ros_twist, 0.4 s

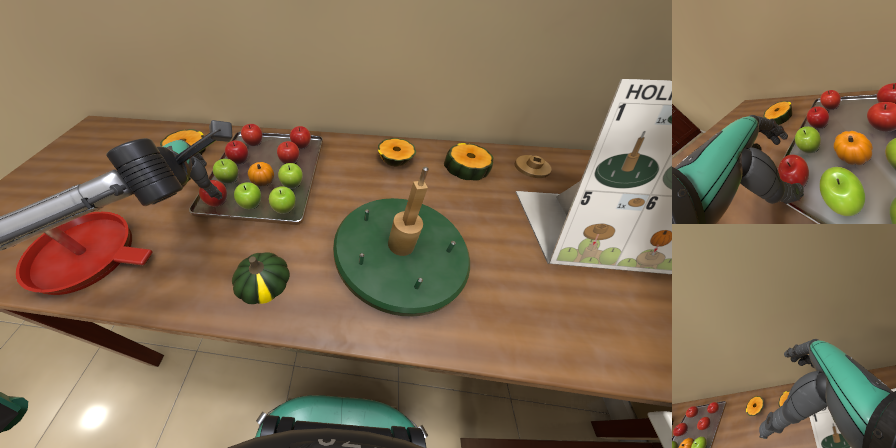R 517 -350 450, 33 71 -62, 91 -40 2, 96, tips 15 -12 123, 21 106 124, 4 106 125, -13 107 122, -28 104 102. L 520 298 74, 37 -5 -93, -73 -64 -26, 70, tips 15 -5 124, 24 -90 126, 6 -90 125, -10 -40 66, -22 -39 59. Base. Head 4 44. Camera 133 6 433, 62 5 -78, 7 -100 -1

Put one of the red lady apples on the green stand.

right_twist: {linear: {x: 0.000, y: 0.000, z: 0.000}, angular: {x: 0.00, y: 0.00, z: 0.00}}
right_gripper: {position: 0.096}
right_thumb: {thumb_x: 0.000, thumb_y: 0.000, thumb_z: 0.000}
right_index: {index_x: 0.000, index_y: 0.000, index_z: 0.000}
right_middle: {middle_x: 0.000, middle_y: 0.000, middle_z: 0.000}
right_ring: {ring_x: 0.000, ring_y: 0.000, ring_z: 0.000}
right_little: {little_x: 0.000, little_y: 0.000, little_z: 0.000}
left_twist: {linear: {x: -0.006, y: 0.002, z: -0.069}, angular: {x: 0.00, y: 0.00, z: 0.00}}
left_gripper: {position: 0.064}
left_thumb: {thumb_x: 0.000, thumb_y: -0.009, thumb_z: 0.000}
left_index: {index_x: 0.000, index_y: 0.008, index_z: 0.000}
left_middle: {middle_x: 0.000, middle_y: 0.012, middle_z: 0.000}
left_ring: {ring_x: 0.000, ring_y: 0.000, ring_z: 0.000}
left_little: {little_x: 0.000, little_y: 0.000, little_z: 0.000}
cmd_vel: {linear: {x: 0.000, y: 0.000}, angular: {z: 0.000}}
head: {pan: 0.00, tilt: 0.00}
